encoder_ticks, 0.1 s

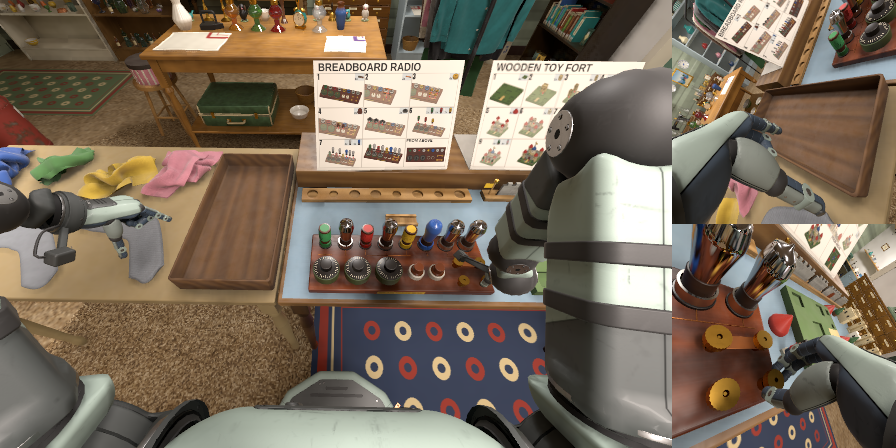R joints 130 2 -14 132 16 28 48, 392 -364 814, 0 0 -100, 62 -78 0, 17, tips 14 24 104, 20 55 105, 5 53 105, -8 34 50. L joints 151 10 -58 117 -62 -18 -54, 402 387 975, 0 0 -100, -86 50 0, 61, tips 12 11 103, 13 -89 104, 5 -36 62, -9 -34 55. Torso joints 670. Base. Camera 125 9 1396, 59 1 -80, 2 -100 1
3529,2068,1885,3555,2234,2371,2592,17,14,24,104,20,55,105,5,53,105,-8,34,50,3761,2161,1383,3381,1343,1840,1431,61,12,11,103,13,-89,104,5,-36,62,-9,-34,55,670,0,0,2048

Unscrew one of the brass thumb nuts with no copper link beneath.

3564,2178,1813,3567,2055,2462,2215,2,14,41,99,19,47,103,5,46,102,-8,34,48,3761,2160,1383,3382,1343,1841,1431,61,12,11,103,13,-90,104,5,-36,62,-9,-34,55,670,0,0,2048
